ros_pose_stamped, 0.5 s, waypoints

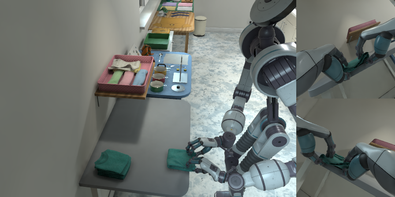R 373 176 758, 72 34 -60, 59 14 80, 11, tips 22 46 150, 30 75 152, 6 79 153. L 369 273 756, 72 -33 -61, -60 13 -79, 25, tips 22 -35 153, 30 -82 154, 6 -79 155. Base. Camera 456 1285 1892, 13 -82 -56, -99 -15 -1
right_pose: {position: {x: 0.3731, y: 0.1757, z: 0.7580}, orientation: {x: 0.523, y: 0.725, z: 0.393, w: 0.216}}
right_gripper: {position: 0.0113}
right_thumb: {thumb_x: 0.0222, thumb_y: 0.0455, thumb_z: 0.1503}
right_index: {index_x: 0.0298, index_y: 0.0754, index_z: 0.1525}
right_middle: {middle_x: 0.0061, middle_y: 0.0789, middle_z: 0.1531}
left_pose: {position: {x: 0.3690, y: 0.2729, z: 0.7564}, orientation: {x: -0.532, y: 0.721, z: -0.389, w: 0.215}}
left_gripper: {position: 0.0248}
left_thumb: {thumb_x: 0.0218, thumb_y: -0.0350, thumb_z: 0.1530}
left_index: {index_x: 0.0296, index_y: -0.0816, index_z: 0.1542}
left_middle: {middle_x: 0.0061, middle_y: -0.0788, middle_z: 0.1545}
base: {forward: 0.0000, left: 0.0000, turn_left: 0.000}

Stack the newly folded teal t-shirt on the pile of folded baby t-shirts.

right_pose: {position: {x: 0.3696, y: 0.1747, z: 0.7585}, orientation: {x: 0.523, y: 0.725, z: 0.393, w: 0.216}}
right_gripper: {position: 0.0000}
right_thumb: {thumb_x: 0.0249, thumb_y: 0.0676, thumb_z: 0.1426}
right_index: {index_x: 0.0292, index_y: 0.0594, index_z: 0.1474}
right_middle: {middle_x: 0.0059, middle_y: 0.0677, middle_z: 0.1503}
left_pose: {position: {x: 0.3651, y: 0.2738, z: 0.7571}, orientation: {x: -0.532, y: 0.721, z: -0.389, w: 0.215}}
left_gripper: {position: 0.0119}
left_thumb: {thumb_x: 0.0213, thumb_y: -0.0413, thumb_z: 0.1530}
left_index: {index_x: 0.0296, index_y: -0.0741, index_z: 0.1542}
left_middle: {middle_x: 0.0061, middle_y: -0.0710, middle_z: 0.1546}
base: {forward: 0.0003, left: 0.0002, turn_left: 0.000}
